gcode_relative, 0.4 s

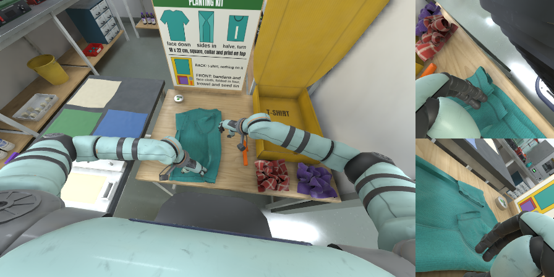R 454 -26 870, 12 8 -99, 58 81 14, 25, tips 13 21 104, 18 58 105, 3 58 105. L 271 99 815, 0 18 -98, -3 98 18, 70, tips 13 2 105, 18 -81 105, 4 -81 105. Base. Head 7 55. Camera 98 9 1416, 51 7 -86, 12 -99 -1

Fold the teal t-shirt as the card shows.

T1 G91 G1 X-12.0 Y0.7 Z-0.4 A0.5 B0.2 C2.3 S34.5
T1 M100 (thumb) 0.0 -5.1 0.0
T1 M100 (index) 0.1 4.2 -0.1
T1 M100 (middle) 0.0 5.1 0.0
T2 G91 G1 X0.2 Y4.2 Z4.3 A-0.7 B0.0 C1.8 S43.7
T2 M100 (thumb) 0.0 -13.2 0.1
T2 M100 (index) 0.0 14.6 0.0
T2 M100 (middle) 0.0 15.2 0.0
